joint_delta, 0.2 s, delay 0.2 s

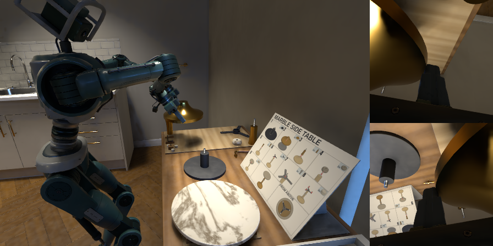R joints 98 -1 -114 92 -115 84 -61, 490 19 202, 54 -24 -81, 36 93 -4, 0. L joints 101 55 -119 103 65 -41 42, 568 252 208, 56 -15 -82, 32 95 5, 0. Torso joints 400. Base. Camera 152 -922 559, 32 88 -35, 93 -36 -4

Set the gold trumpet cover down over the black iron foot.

R507507507540489493517500 L498513508550487494531500 B500500500
